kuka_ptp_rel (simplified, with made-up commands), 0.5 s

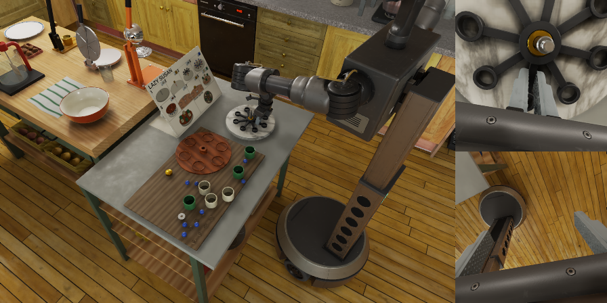R joints 3 136 19 129 -69 47 145, 324 -416 500, 0 0 -100, 0 -100 0, 110. L joints 79 8 -117 91 -63 -21 3, 498 92 37, 18 3 -98, 18 -98 0, 9. Torso joints 870. Base. Camera -201 1068 1138, 46 -49 -75, -73 -68 0

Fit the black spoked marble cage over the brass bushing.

R: PTP_REL {A1 -0.03, A2 0.08, A3 0.15, A4 0.10, A5 0.09, A6 0.05, A7 0.23}
L: PTP_REL {A1 0.45, A2 0.93, A3 0.07, A4 0.30, A5 0.44, A6 0.25, A7 -1.17}
L: GRIP(6.5)
SET_base({forward 0.0, left 0.0, turn_left -0.04})
